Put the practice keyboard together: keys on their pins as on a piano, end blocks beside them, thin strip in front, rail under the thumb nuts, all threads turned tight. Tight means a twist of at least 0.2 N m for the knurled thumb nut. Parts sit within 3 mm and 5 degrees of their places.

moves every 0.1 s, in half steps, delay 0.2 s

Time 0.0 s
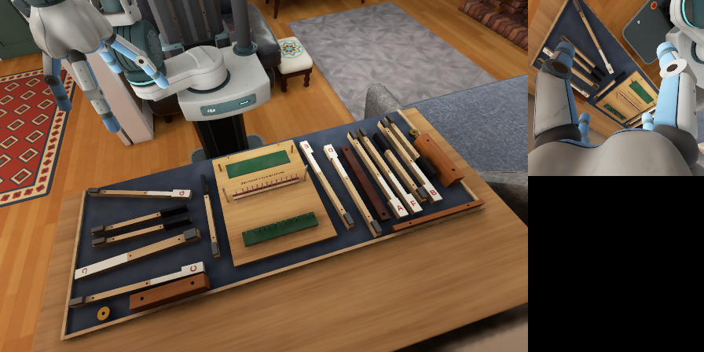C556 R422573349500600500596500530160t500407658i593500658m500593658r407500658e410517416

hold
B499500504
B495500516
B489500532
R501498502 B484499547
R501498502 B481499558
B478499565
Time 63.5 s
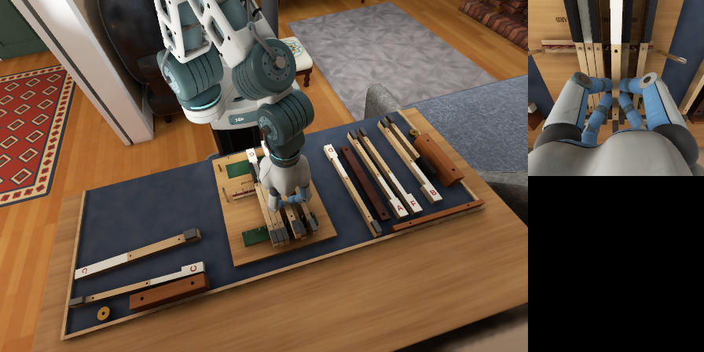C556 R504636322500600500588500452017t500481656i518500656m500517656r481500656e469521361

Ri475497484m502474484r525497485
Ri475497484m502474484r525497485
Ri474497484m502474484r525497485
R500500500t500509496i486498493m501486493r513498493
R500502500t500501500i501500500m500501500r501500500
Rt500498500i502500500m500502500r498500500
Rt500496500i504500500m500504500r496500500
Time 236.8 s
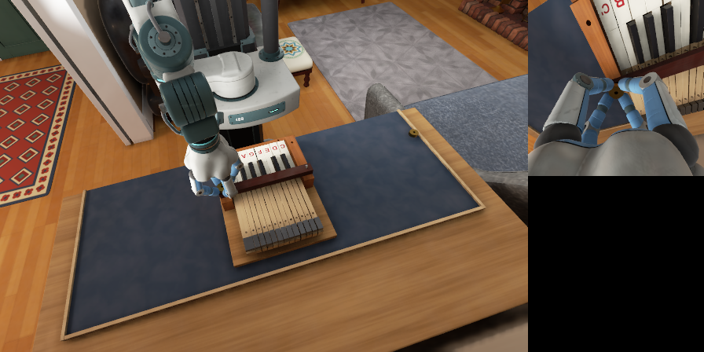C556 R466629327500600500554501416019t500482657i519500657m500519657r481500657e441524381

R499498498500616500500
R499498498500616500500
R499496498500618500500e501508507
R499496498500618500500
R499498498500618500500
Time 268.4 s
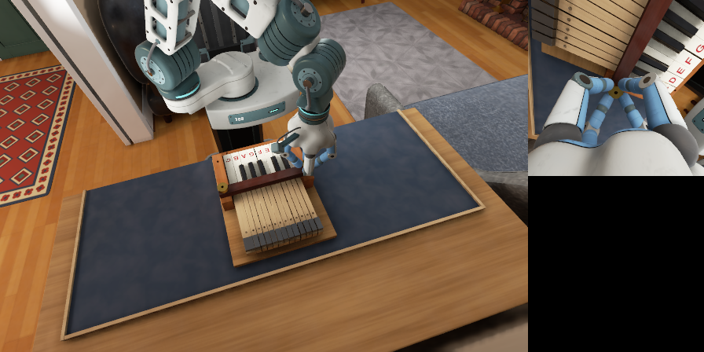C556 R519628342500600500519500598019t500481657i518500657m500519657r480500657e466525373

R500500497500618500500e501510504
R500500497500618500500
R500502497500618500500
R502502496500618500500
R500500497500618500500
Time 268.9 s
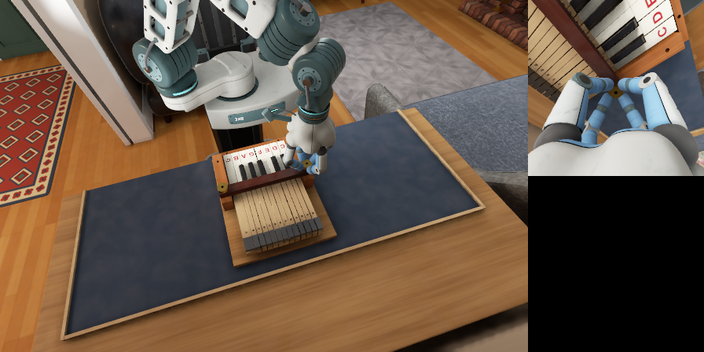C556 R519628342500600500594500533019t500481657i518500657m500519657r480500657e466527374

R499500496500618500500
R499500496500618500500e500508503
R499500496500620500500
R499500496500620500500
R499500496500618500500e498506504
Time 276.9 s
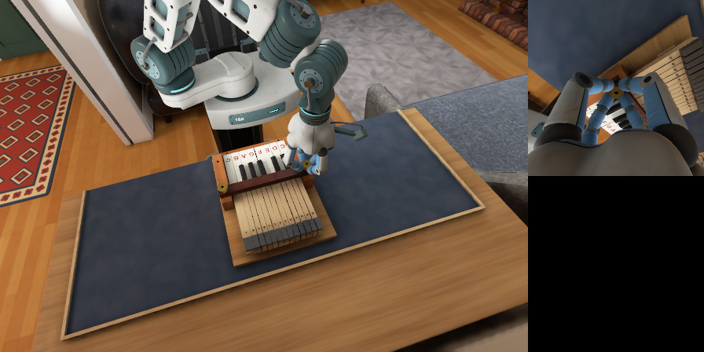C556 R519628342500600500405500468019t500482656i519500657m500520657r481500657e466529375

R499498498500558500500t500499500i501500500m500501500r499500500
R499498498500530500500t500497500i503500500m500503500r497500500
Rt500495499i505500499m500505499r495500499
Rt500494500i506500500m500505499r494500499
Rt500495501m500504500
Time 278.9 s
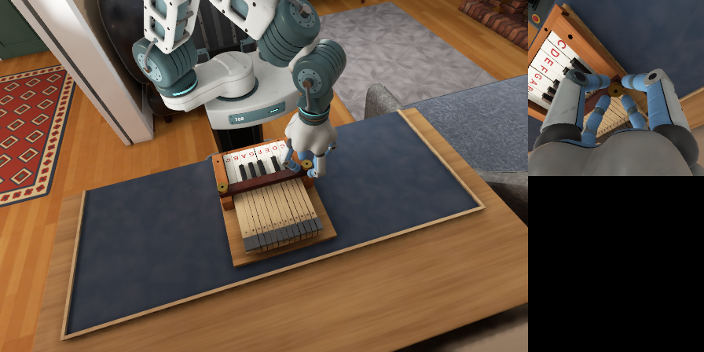C556 R519628341500600500543500410034t500474657i527500657m500527657r473500657e466527374

R501500502500380500500
R500500500500380500500
R500500500500380500500
R500500500500382500500
R500500500500382500500e502500499
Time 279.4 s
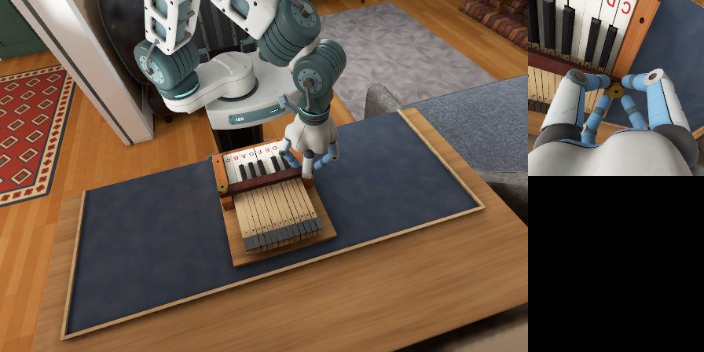C556 R519628342500600500600500495034t500474657i527500657m500527657r473500657e466526373

R498500501498380501500
R498500501498380501500
R500500500500380500500
R500500500500380500500
R500498500500380500500e498500501
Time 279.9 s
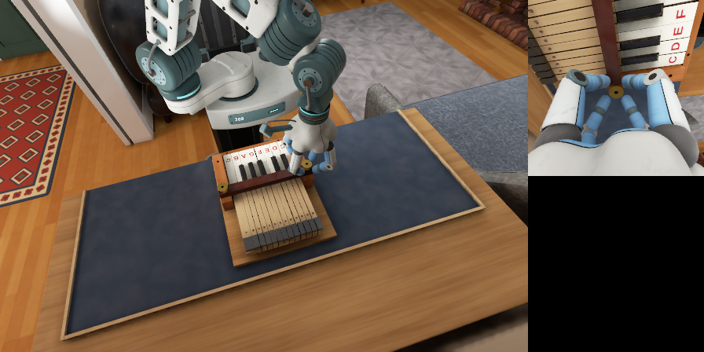C556 R519628342500600500552500585034t500474657i527500657m500527657r473500657e466525373

R500500500500380500500t500505500i496500500m500496500r504500500
R500500500500380500500
R500500500500406500500t500505500m500495500
R500500500500452500500t500505500i496500500m500495500r504500500
Rt500505500i496500500m500495500r504500500
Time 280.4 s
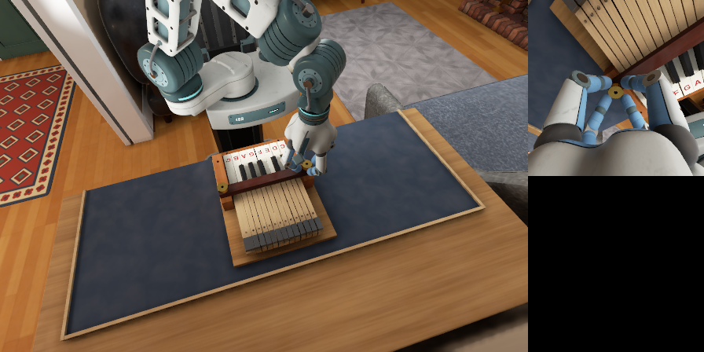C556 R519628342500600500451500587027t500478657i524500657m500524657r476500657e466524372

Rt500500499m500495500
Rt500499499i496500500m500500499r499500500
R500502500500508500500t500502499i501500500m500498499r501500500
R500502500500546500500t500510497i490500496m500488495r511500495
R500500500500588500500t500515493i482500490m500479489r521500489
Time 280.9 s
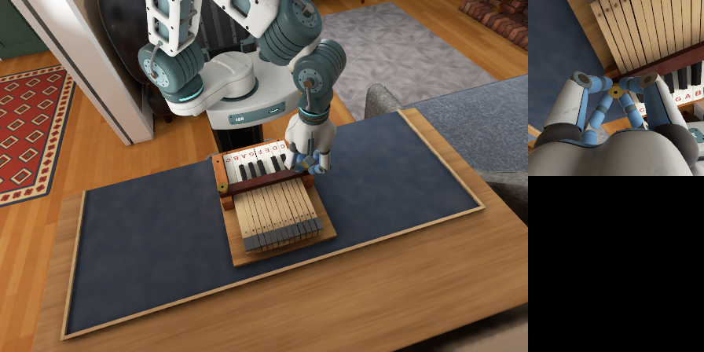C556 R519628342500600500441500581024t500479657i520500657m500521658r477500658e466524372

R500500500500612500500t500516492i479500488m500476487r523500488e497506505
R500500500500616500500t500517491i477500486m500474485r524500486
R500498500500616500500t500518490i475500485m500471483r527500485
R500498500500616500500t500519490i474500484m500470482r528500484
R500498500500618500500
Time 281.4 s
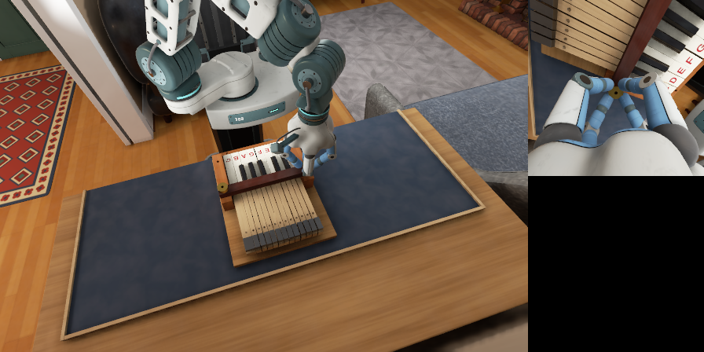C556 R519628342500600500520500598019t500482657i518500656m500520657r480500657e466525373

R502498499500618500500e498506504
R502498499500616500500
R502498499500616500500
R502498499500616500500
R500498497500618500500
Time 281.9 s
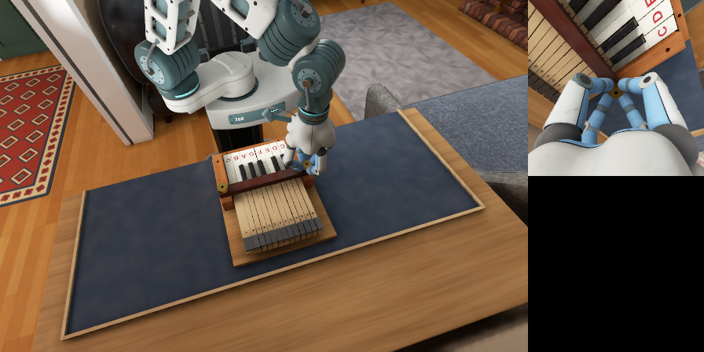C556 R519628342500600500595500532019t500482657i518500656m500520657r480500657e466526373

R500498497500618500500e498508504
R500498497500618500500
R500498497500616500500
R500498497500616500500
R497498497500618500500
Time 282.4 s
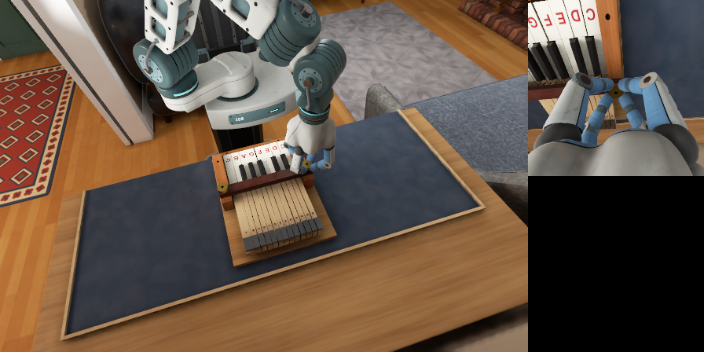C556 R519628342500600500575500434019t500482657i518500656m500519657r480500657e466527374

R497498497500618500500e495508507
R497498497500616500500
R497498497500616500500
R497498497500618500500
R499498498500618500500
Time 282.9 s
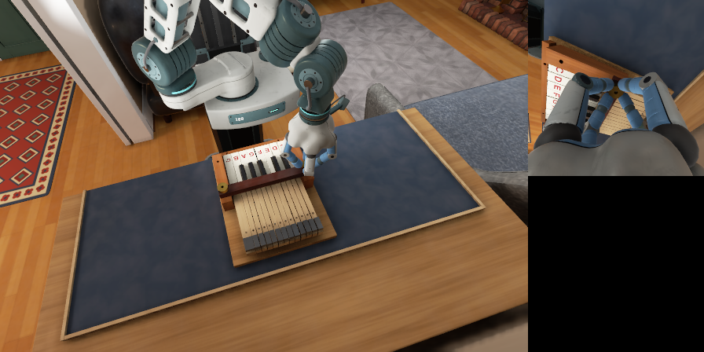C556 R519628342500600500481500402019t500482657i518500656m500519657r480500657e466528375

R497498500500618500500e497508508
R497498500500616500500
R497498500500616500500
R497498500500612500500t500514493i479500489m500477488r521500489
R497498500500588500500t500505498i493500497m500492497r508500497
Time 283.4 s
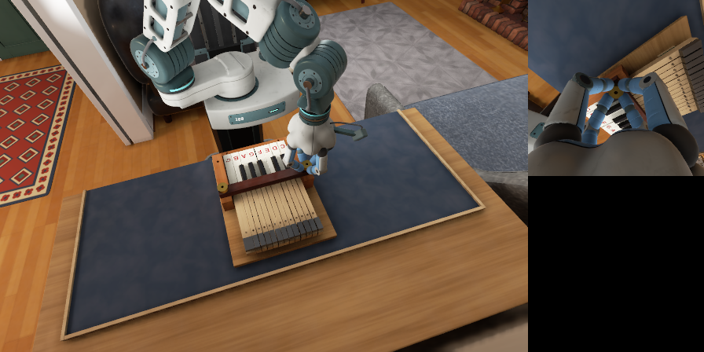C556 R519628342500600500406500467019t500482657i518500656m500519657r480500657e466529376

R497498500500558500500t500499500i501500500m500501500r499500500
R497498500500530500500t500497500i503500500m500503500r497500500
Rt500495499i505500499m500505499r495500499
Rt500494499i507500500m500506499r494500499
Rt500494500i505500501r496500500
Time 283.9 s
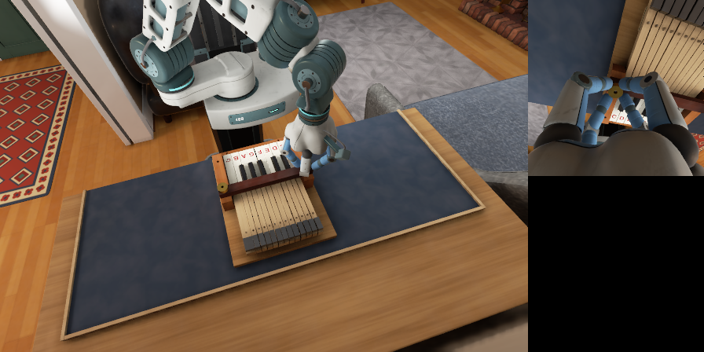C556 R519628342500600500403500524025t500478657i521500657m500522658r477500658e465530376

Rt500497501
R501500502500474500500
R501500502500428500500e501502502
R500500500500394500500
R500500500500382500500m500500501
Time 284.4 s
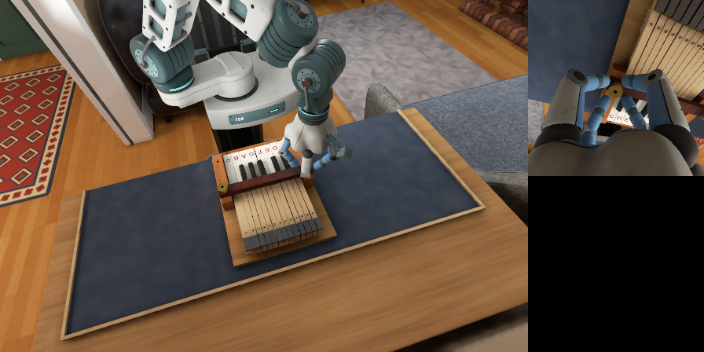C556 R519628342500600500401500511036t500473658i526500658m500527657r473500657e465529376

R500500500500380500500
R502500499500380500500
R500500500500380500500e500496497
R500500500500380500500
R500500500500380500500
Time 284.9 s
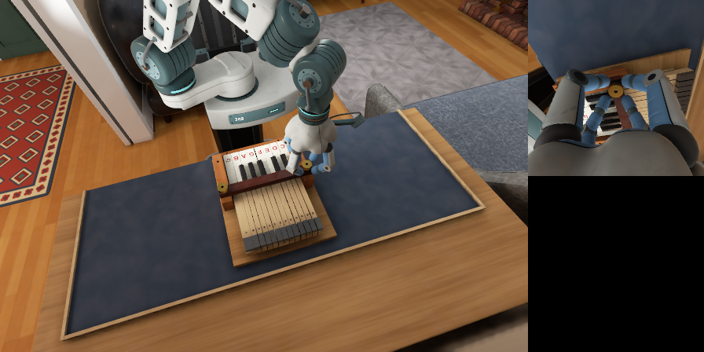C556 R519628342500600500441500419036t500473658i527500658m500528658r472500657e466528375

R500500500500380500500
R500500500500380500500e500500500
R500500500500380500500
R500500500500380500500
R500500500500380500500
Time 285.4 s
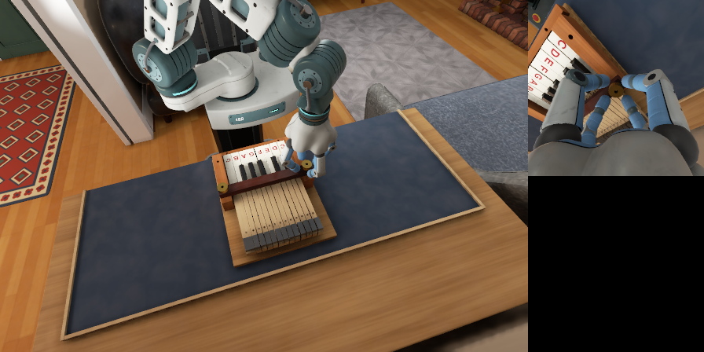C556 R519628342500600500543500410036t500473658i527500658m500527658r472500657e466527374

R500500500500382500500
R500500500500382500500
R500500500500380500500e500500500
R500500500500380500500
R498500501500380500500
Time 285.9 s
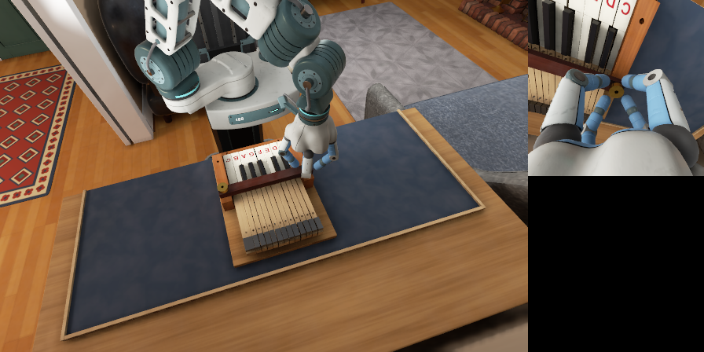C556 R519628342500600500600500495036t500473658i527500658m500527658r472500657e466526373

R502500499500380500500
R502500499500380500500
R498500501497380500500
R500500500499380498500e500502503
R500500500500380500500
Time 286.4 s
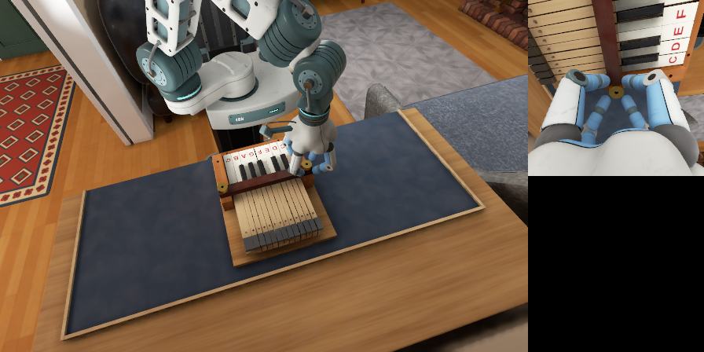C556 R519628342500600501552500586036t500473658i527500658m500527658r472500657e466525372

R500500500500380500500t500505500i495500500m500494500r504500500
R500500500500380500500
R500500500500406500500t500506500i495500500m500494500r505500500
R498500501500452500500t500506500i495500500m500494500r505500500
R500500500t500506500i495500500m500494500r505500500
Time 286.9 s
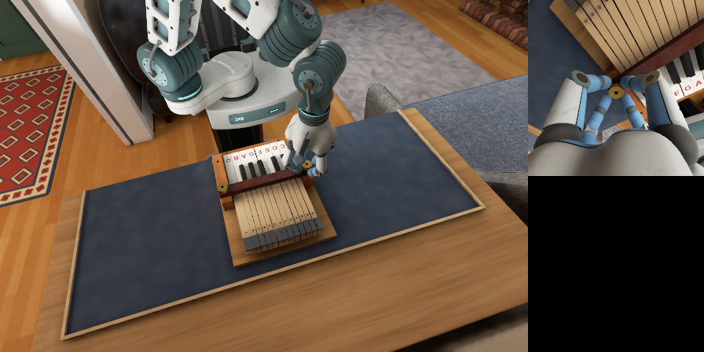C556 R519628342500600500451500587027t500477658i523500658m500523658r475500657e467524372

Rt500500499i494500499m500499499r505500500
R500500500t500508496i489500495m500488494r510500495
R500500500500508500500t500515492i479500488m500477487r521500489
R500500500500546500500t500521489i471500481m500469481r529500482
R500500500500588500500
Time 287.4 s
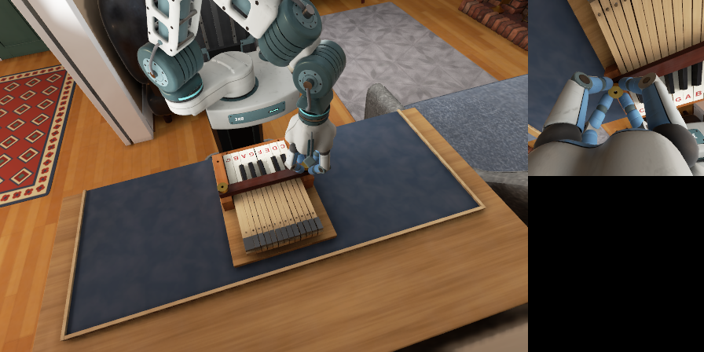C556 R519628342500600500441500581021t500480657i519500658m500520658r479500658e467524372

R500498500498612501500e498508507
R500498500498616501500i473500483r527500483
R500498500499618498500
R502498499500616500500
R502498499500616500500
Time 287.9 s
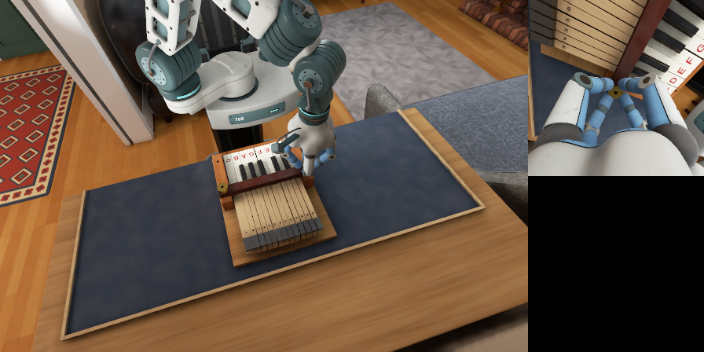C556 R519628342500600500520500598019t500481657i518500657m500519657r480500657e466525373

R502498499500616500500
R500498497500618500500
R500498497500618500500e497508505
R500498497500618500500
R499498498499616498500
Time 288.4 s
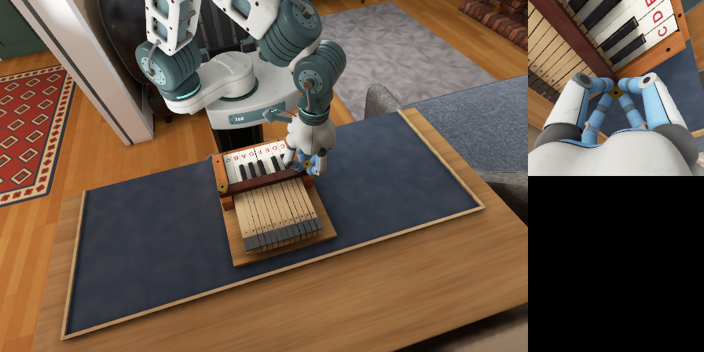C556 R519628342500600500595500532019t500481657i519500657m500519657r480500657e467525373

R500498497500616500500
R499498498500616500500
R499498498500618500500e498506504
R499498498500618500500
R499498498500616500500
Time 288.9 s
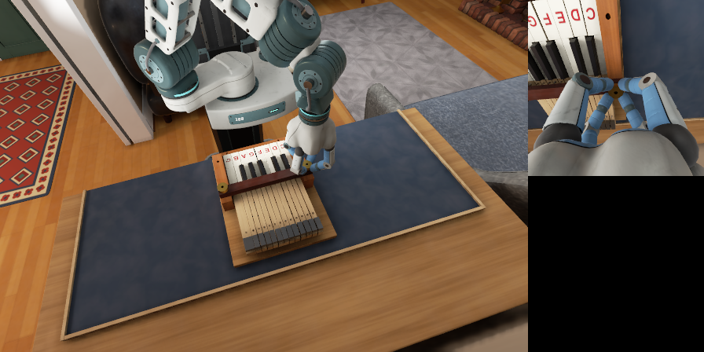C556 R519629342500600500576500435019t500481657i519500657m500519657r480500657e466526374

R499498498500616500500
R499498498500618500500e498508507
R499498498500618500500
R499496498500616500500
R499498498500616500500
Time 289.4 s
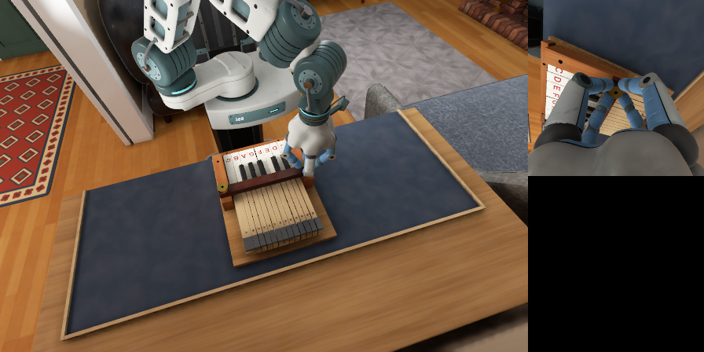C556 R519629342500600500481500402019t500481657i518500657m500519657r480500657e466528375

R497498500500616500500
R497496500500618500500e497508508
R499496498500618500500
R497496500500612500500t500514493i478500488m500477488r521500489
R499498498500588500500t500505498i492500497m500492497r507500497
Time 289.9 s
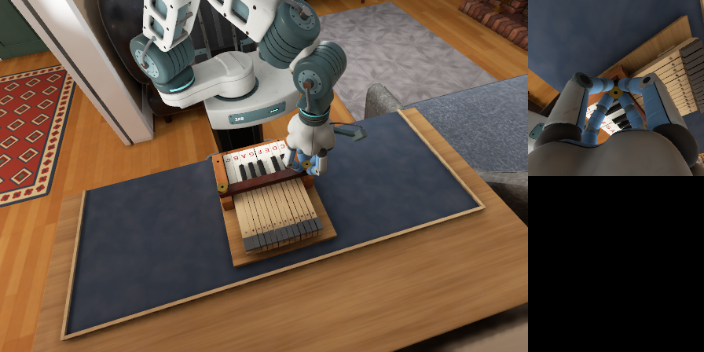C556 R519629342500600500405500467019t500481657i518500657m500519657r480500657e466529376

R500496500500560500500t500499500i501500500m500501500r499500500
R500498500500530500500t500497500i503500500m500503500r497500500
R500498500t500495499i505500499m500505499r496500499
Rt500494499i507500499m500506499r494500499
Rt500495500i506500500r495500500
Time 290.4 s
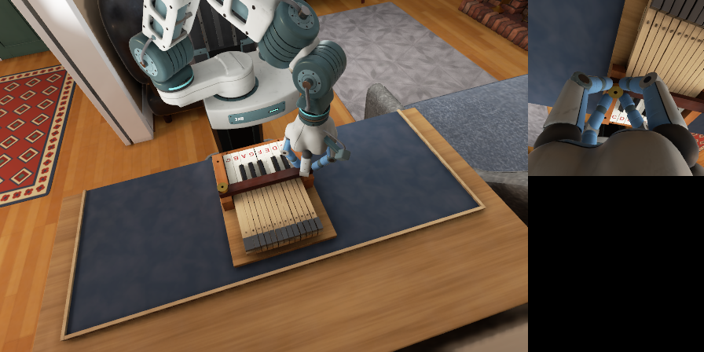C556 R519628342500600500403500525025t500478657i521500658m500522658r477500657e466530376

Rm500503500r498500501
R498500501500474500500
R498500501500428500500
R500500500500394500500e500498497
R500502500500382500500
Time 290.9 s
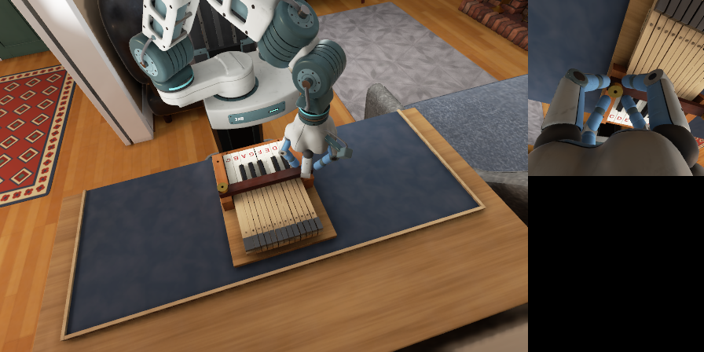C556 R519628342500600500401500511035t500473657i527500657m500527657r473500657e465530376

R500500500500380500500
R500498500500380500500
R500500500500380500500
R500500500500380500500e502500499
R500500500500382500500
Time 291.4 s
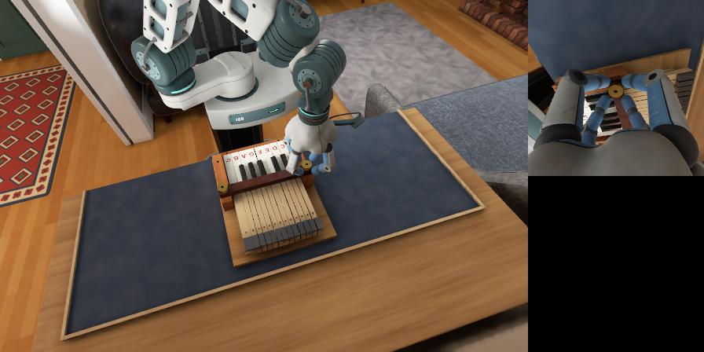C556 R519628342500600500441500419035t500473657i527500657m500527657r473500658e465528375

R501500502500382500500
R500500500500380500500
R500500500500380500500
R500500500500380500500e502500499
R500500500500380500500
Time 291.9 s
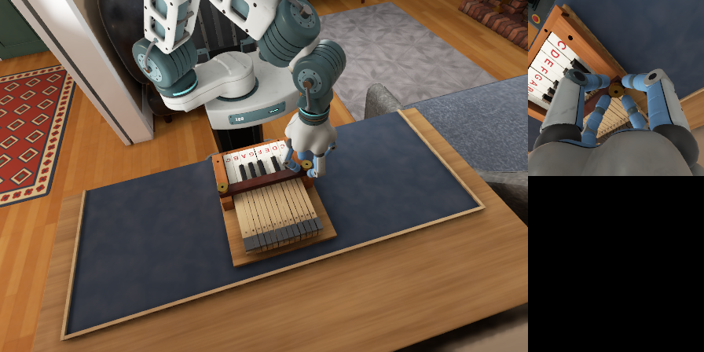C556 R519628342500600500543500410035t500473657i527500657m500527657r473500658e466527374

R500500500500380500500
R500500500500380500500
R500500500498380501500
R500500500498380501500
R500498500500380500500e500500500
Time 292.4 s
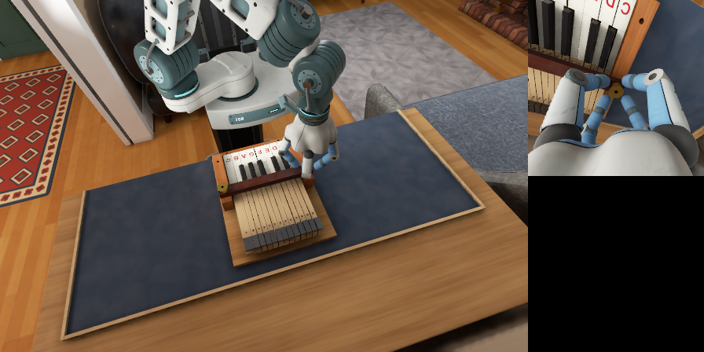C556 R519628342500600500600500495035t500473657i527500657m500527657r473500658e466526373

R500500500500380500500
R498500501500382500500
R501500502500380500500
R500500500500380500500
R500500500500380500500
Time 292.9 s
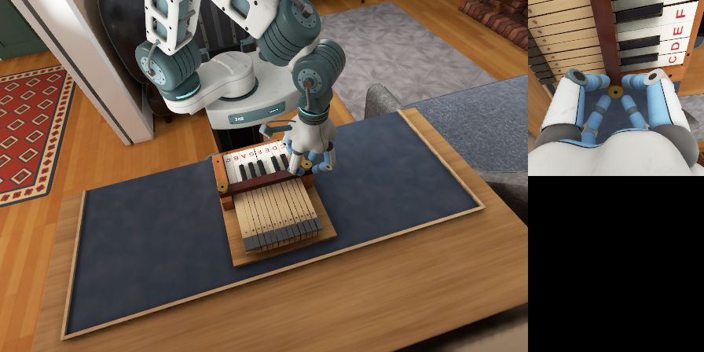C556 R519628342500600500552500585035t500473657i527500657m500527657r473500658e466525373

R500500500500380500500t500504500i496500500m500496500r505500500e498500501
R500500500500380500500
R500498500499406498500t500504500i495500500m500495500r505500500
R503500500499452498500t500504500i495500500m500495500r505500500
R500500500t500504500i495500500m500495500r505500500
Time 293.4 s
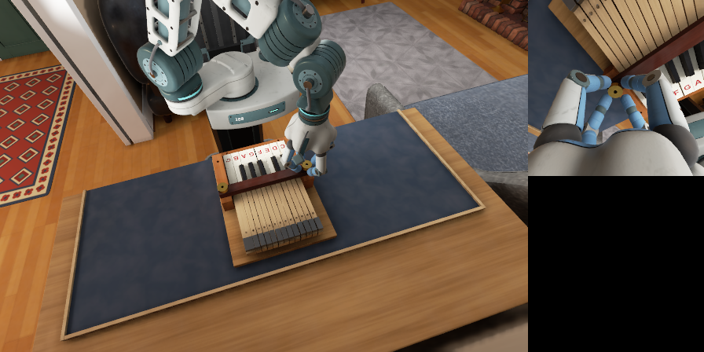C556 R519628342500600500451500587029t500476657i524500657m500524657r477500658e467524372

Rt500504500i495500500m500495500r505500500
Rt500499500i499500499m500499499r502500499
R500500500500508500500t500507496i488500494m500489494r513500493
R500502500500546500500t500514492i477500487m500478487r523500486
R500500500500588500500t500519489i471500482m500471482r530500481
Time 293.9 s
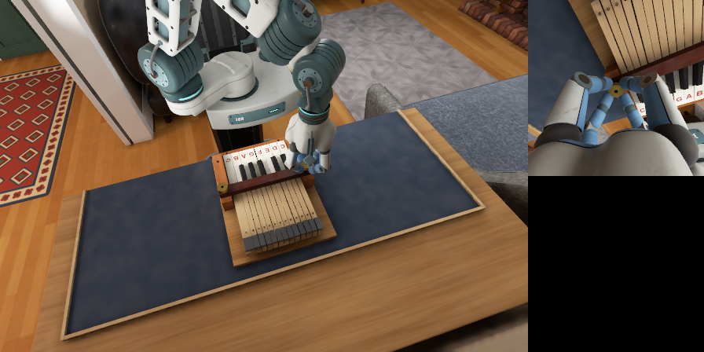C556 R519628342500600500441500581023t500479658i521500658m500521658r480500658e466524372

R500498500500612500500t500517491m500472484
R500498500500616500500m500473484e500510506
R498498501500618500500
R498498501500618500500
R498498501501616502500
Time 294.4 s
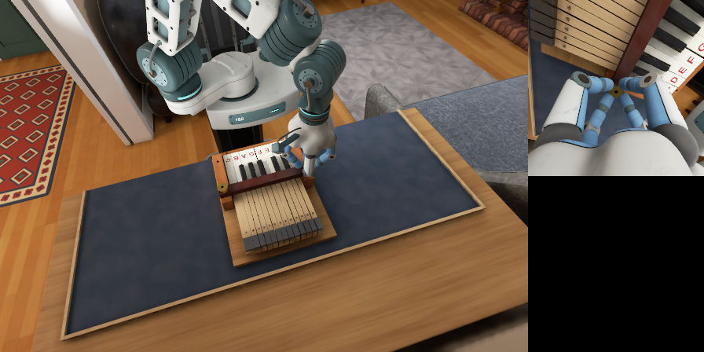C556 R519628342500600500520500598019t500481656i519500657m500519656r482500657e466525373

R498498501500616500500
R498498501500616500500
R498498501500616500500
R498498501502616499500e498510504
R498498501502616499500
